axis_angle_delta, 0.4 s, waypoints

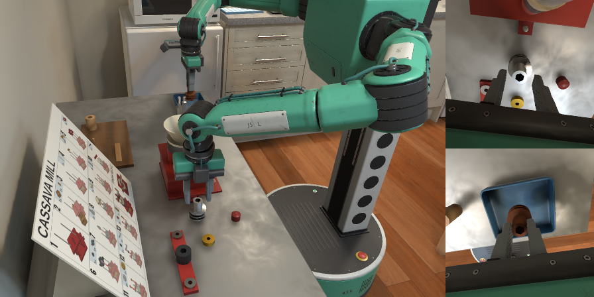R 538 -215 96, 1 -1 -100, 4 -100 1, 22. L 629 366 68, 0 -1 -100, -100 4 0, 40. Camera 772 1031 655, -24 -80 -55, -97 26 5

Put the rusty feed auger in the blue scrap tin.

right position: 0.0 0.0 -3.4; gripper: 0.0
left position: 0.1 0.0 -1.2; rotation: 0.81 0.59 0.02 0.5
